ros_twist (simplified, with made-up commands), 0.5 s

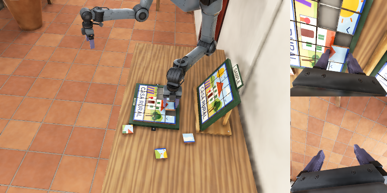R 539 -293 942, 0 0 -100, 0 100 0, 94. L 282 403 898, 0 1 -100, -89 46 0, 54. Base. Camera 817 1172 1873, -31 -64 -71, -91 41 3

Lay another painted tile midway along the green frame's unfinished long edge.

right_twist: {linear: {x: 0.000, y: 0.000, z: 0.000}, angular: {x: 0.00, y: 0.00, z: 0.00}}
right_gripper: {position: 0.094}
left_twist: {linear: {x: -0.042, y: -0.050, z: -0.017}, angular: {x: 0.00, y: 0.00, z: -0.06}}
left_gripper: {position: 0.044}
cmd_vel: {linear: {x: 0.000, y: 0.000}, angular: {z: 0.000}}
